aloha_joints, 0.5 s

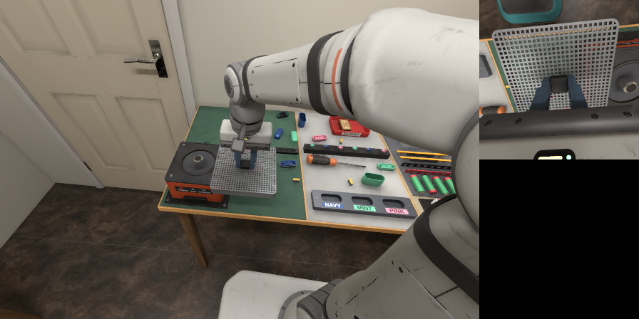R joints -33 -3 120 0 63 31, 365 197 161, 0 0 -100, -3 100 0, 25. Torso joints 352. Base. Head 8 48. Camera 1 161 580, 66 9 -74, 14 -99 0
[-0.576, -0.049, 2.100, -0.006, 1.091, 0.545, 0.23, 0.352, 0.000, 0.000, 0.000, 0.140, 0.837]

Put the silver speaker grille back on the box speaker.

[-0.736, 0.171, 1.839, 0.003, 1.126, 0.709, 0.00, 0.352, 0.000, 0.000, -0.001, 0.140, 0.838]
